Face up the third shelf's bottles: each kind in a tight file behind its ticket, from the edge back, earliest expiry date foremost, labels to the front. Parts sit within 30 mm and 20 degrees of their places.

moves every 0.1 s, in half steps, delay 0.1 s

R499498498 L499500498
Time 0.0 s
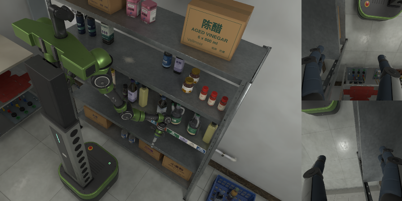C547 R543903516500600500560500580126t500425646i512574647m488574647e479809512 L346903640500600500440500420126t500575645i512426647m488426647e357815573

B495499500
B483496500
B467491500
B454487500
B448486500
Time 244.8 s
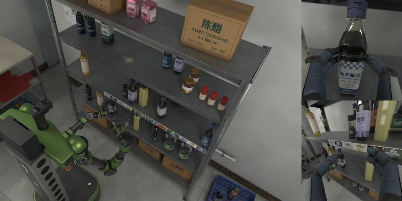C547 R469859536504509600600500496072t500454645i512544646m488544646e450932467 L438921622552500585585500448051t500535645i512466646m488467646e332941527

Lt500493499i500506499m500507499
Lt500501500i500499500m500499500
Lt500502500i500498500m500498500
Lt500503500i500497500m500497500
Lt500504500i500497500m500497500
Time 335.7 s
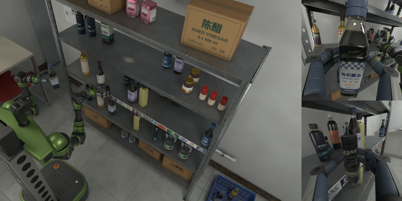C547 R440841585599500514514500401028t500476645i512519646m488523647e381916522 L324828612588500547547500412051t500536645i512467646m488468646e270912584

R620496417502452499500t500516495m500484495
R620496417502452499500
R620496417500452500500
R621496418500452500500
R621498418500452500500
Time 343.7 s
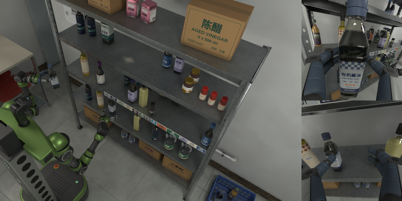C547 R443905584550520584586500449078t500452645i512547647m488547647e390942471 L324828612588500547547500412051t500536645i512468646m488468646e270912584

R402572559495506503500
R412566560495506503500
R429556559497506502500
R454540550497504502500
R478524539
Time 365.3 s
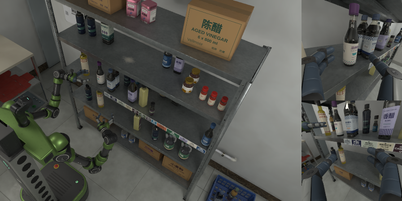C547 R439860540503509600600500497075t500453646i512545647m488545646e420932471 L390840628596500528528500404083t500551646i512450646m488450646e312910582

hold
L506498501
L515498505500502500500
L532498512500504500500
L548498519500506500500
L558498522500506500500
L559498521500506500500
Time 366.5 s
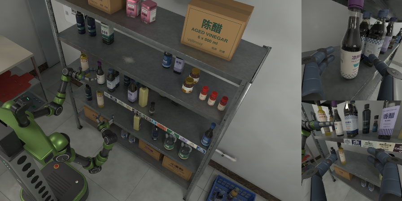C547 R439860540503509600600500496075t500453646i512545647m488545646e420932471 L407840633597500523523500403083t500551646i512450646m488450646e321902585

L536498507
L528498506
L519498504
L510498501
hold
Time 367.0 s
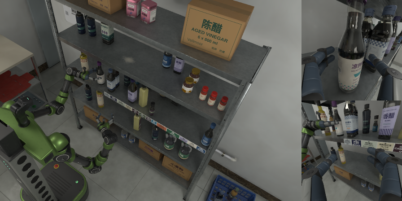C547 R439860540503509600600500497075t500453646i512545647m488545646e420932471 L415840635597500523523500403083t500551646i512450646m488450646e325899585

hold
Lt500496500i500505500m500504500
Lt500495500m500505500
Lt500495500i500505500m500505500
Lt500495500i500505500m500505500
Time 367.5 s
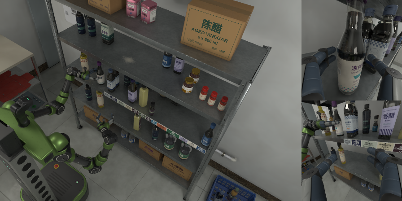C547 R439860540503509600600500497075t500453646i512545647m488545646e420932471 L415840635597500523523500403076t500547645i512454646m488454646e325898585

Lt500495500i500505500m500505500
Lt500495500i500505500m500505500
Lt500495500i500505500m500505500
Lt500495500i500505500m500505500
Lt500495500i500505500m500505500
Lt500495500i500499500m500500501
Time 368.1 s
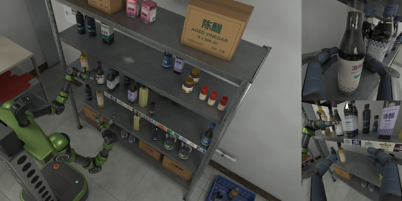C547 R439860540503509600600500497075t500453646i512545647m488545646e420932471 L415840635597500523523500403062t500540646i512460647m488460647e325898585

Lt500499500i500501500m500501500
Lt500485497i500512498m500512498
Lt500470491i500526495m500525495
Lt500460484i500534491m500534491
hold
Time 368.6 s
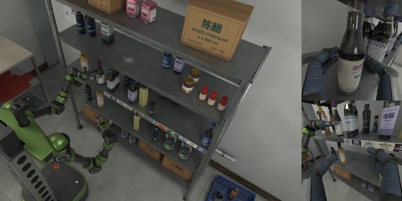C547 R439860540503509600600500497075t500453646i512545647m488545646e420932471 L415840635597500523523500403056t500536645i512462646m488462646e325898585

L497494499t500461484i500534490m500534490
L497488499
L497480499
L496470498
L495468496
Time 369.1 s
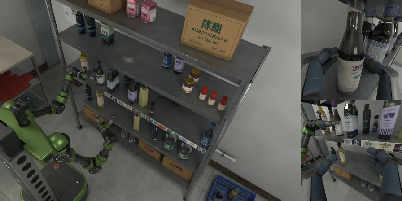C547 R439860541503509600600500497075t500453646i512545647m488545646e420932471 L416839636597500523523500403055t500535644i512462646m488463646e325897586

L495474496
L496480498
hold
hold
hold
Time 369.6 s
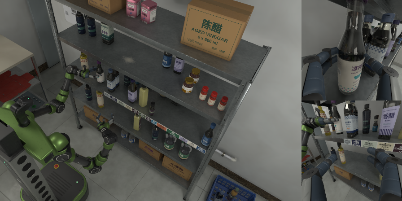C547 R439860540503509600600500497075t500453646i512545647m488545646e420932471 L415835635597500523523500403055t500535644i512462646m488463646e326895587

hold
hold
hold
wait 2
L490494495
L478494493
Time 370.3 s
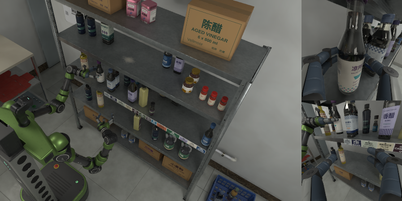C547 R439860540503509600600500497075t500453646i512545647m488545646e420932471 L415835635597500523523500403055t500535644i512462646m488463646e326895587

L459494489
L442494485
L425496477502502499500
L414496470
L401496462
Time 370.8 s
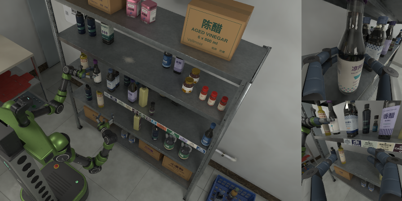C547 R439860540503509600600500497075t500453646i512545647m488545646e420932471 L407834633597500523523500403055t500535644i512462646m488463646e322899587

L393496453
L392496441
L396496432
L408496422
L423496419
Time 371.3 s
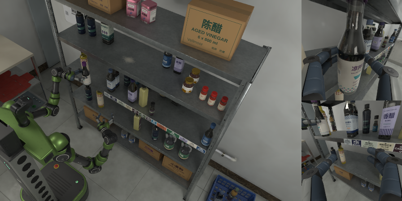C547 R439860540503509600600500497075t500453646i512545647m488545646e420932471 L385834623597500523523500403055t500535644i512462646m488462646e311907585

L444496429
L463496448
L480496470
hold
hold
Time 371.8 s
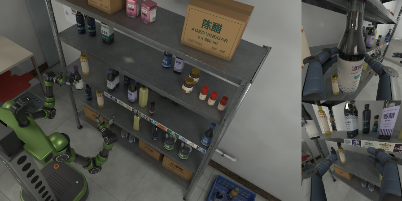C547 R439860540503509600600500497075t500453646i512545647m488545646e420932471 L374834610597500522522500403055t500535644i512462646m488463646e305913582

hold
hold
L498496497 B500497500
B501492500
B501485500
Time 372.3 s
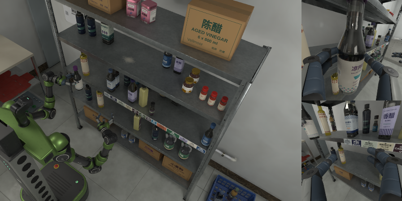C547 R439860540503509600600500497075t500453646i512545647m488545646e420932471 L373834610598500522522500402055t500535644i512462646m488462646e305913582

B501478500
L504496495 B501471500
B502466500
B503461500
B503455500
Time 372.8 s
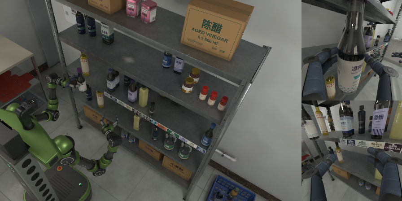C547 R451860533503509600600500496075t500453646i512545647m488545646e434932463 L385834603598500522522500402055t500535644i512462646m488462646e319913574

B503450500
B503445500
B504441500
B504436500
B504433500
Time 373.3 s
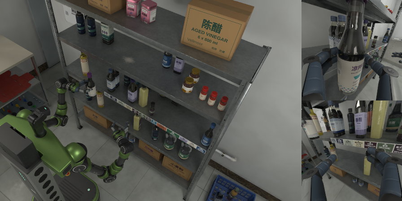C547 R472859522503509600600500497075t500453646i512545647m488545646e453932452 L406834591598500522522500402055t500535644i512462646m488462646e338913563

B504430500
B504428501
L498496497500500500500 B504425501
B505423500
B505422500
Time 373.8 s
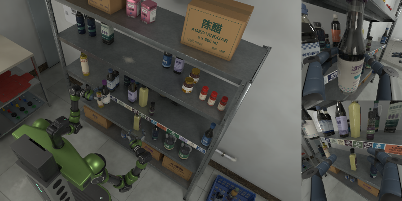C547 R503860504503509600600500497075t500453646i512545647m488545646e485932434 L437835573597500522522500403055t500535644i512462646m488462646e369913545

B505422500
B505422500
B505422500
L499496498 B504424500
B504425500
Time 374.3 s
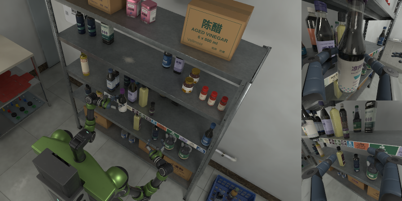C547 R542860482503509600600500497075t500453646i512545647m488545646e526932410 L476835551597500522522500403055t500535644i512462646m488462646e411913521

B504427500
B504430500
B504433500
B504437500
B504440501
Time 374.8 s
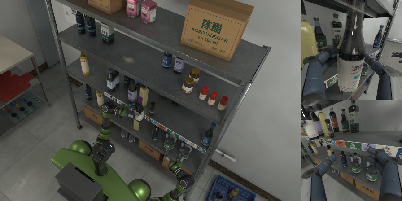C547 R571860465503509600600500497075t500453646i512545647m488545646e552932396 L505835535597500522522500403055t500535644i512462646m488462646e436913507

B503445500
B503450500
R496498498 B503455500
B503460500
B502466500
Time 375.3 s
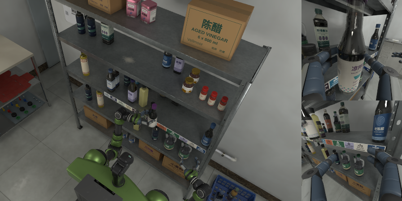C547 R595860452503509600600500497075t500453646i512545647m488545646e576932382 L529834521597500522522500403055t500535644i512462646m488462646e460913493

B502472500
B501478500
B501485500
B500492500
hold
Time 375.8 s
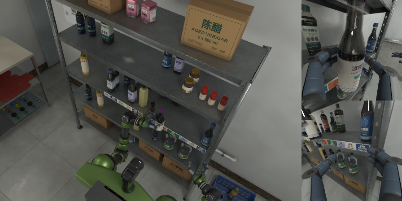C547 R607860445503509600600501497075t500453646i512545647m488545646e587932375 L541835514597500522522500403055t500535644i512462646m488462646e472913486

hold
hold
hold
Lt500462486i500535490
hold
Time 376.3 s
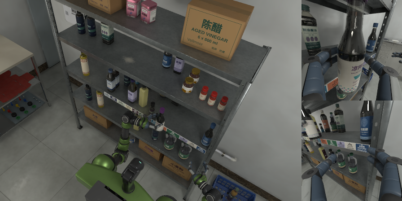C547 R607860445503509600600500497075t500453646i512545647m488545646e588932375 L541835514597500522522500403055t500535644i512462646m488462646e472913486

hold
L511496491
L526496481500498500500
L553496463
L574496449500496500500
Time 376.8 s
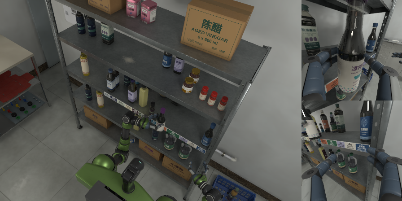C547 R607860445503509600600500497075t500453646i512545647m488545646e588932375 L542835513597500523523500403055t500535645i512463646m488463646e473913485

L596496438500496500500
L606496431500494500500
L609496429500494500500
L607496430502494499500
L604496440502496499500
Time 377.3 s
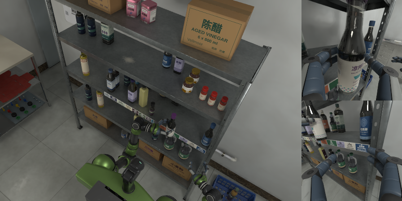C547 R607860445503509600600500497075t500453646i512545647m488545646e588932375 L565835500596501527527500404055t500535645i512463646m488463646e491915475

L600496452502496499500
L591496474
L585494495
L577496512
L574496519
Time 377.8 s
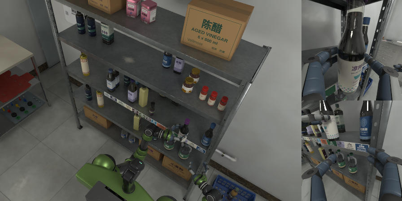C547 R607860445503509600600500497075t500453646i512545647m488545646e588932375 L584835493596500529529501404055t500535645i512463646m488463646e501913469

L571496521
L568494520
L562494519
L557496518
L551500517
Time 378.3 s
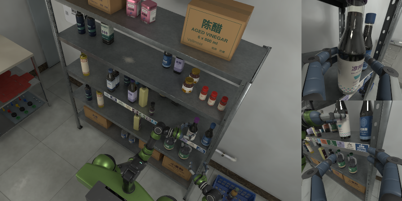C547 R607860445503509600600500497075t500453646i512545647m488545646e588932375 L600835497596500529529501404055t500535645i512463646m488463646e508908468

L545504514
L535512510
L524516508
L515518505
L507514503
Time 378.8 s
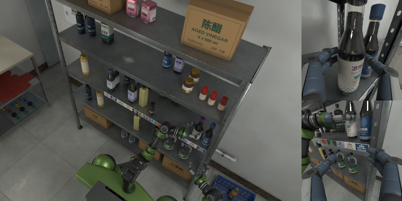C547 R607860445503509600600500497075t500453646i512545647m488545646e588932375 L610837500596500529529501404055t500535645i512463646m488463646e511905468

L502508499
hold
L496498498
L497500499t500471491i500527494m500527493
Lt500490498i500509499m500509499
